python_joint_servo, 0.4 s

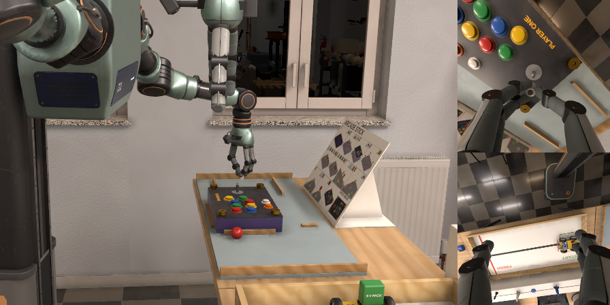R joints 28 98 125 -67 109 127, 330 -398 534, 0 0 -100, 0 100 0, 126, tips 0 -75 146, 12 74 147, -12 74 147. L joints 3 60 57 63 -77 -71, 365 684 130, 0 -1 -100, -74 67 0, 3, tips 0 10 145, 12 -11 146, -12 -10 146. Torso joints 906. Base. Camera 357 -1232 649, -2 97 -23, 100 2 2
right.servo_j([0.494, 1.702, 2.187, -1.171, 1.898, 2.221])
right.gripper.move(0.126)
right.move_thumb(0.000, -0.075, 0.146)
right.move_index(0.012, 0.074, 0.147)
right.move_middle(-0.012, 0.074, 0.147)
left.servo_j([0.053, 1.051, 1.002, 1.101, -1.346, -1.237])
left.gripper.move(0.003)
left.move_thumb(0.000, 0.010, 0.145)
left.move_index(0.012, -0.011, 0.146)
left.move_middle(-0.012, -0.010, 0.146)
torso.move(0.906)
base.move(0.000, 0.000, 0.000)

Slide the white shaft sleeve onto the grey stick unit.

right.servo_j([0.501, 1.693, 2.188, -1.174, 1.907, 2.225])
left.servo_j([-0.059, 1.096, 1.090, 1.176, -1.303, -1.177])
left.gripper.move(0.000)
left.move_thumb(0.000, 0.003, 0.142)
left.move_index(0.012, -0.006, 0.144)
left.move_middle(-0.012, -0.004, 0.144)
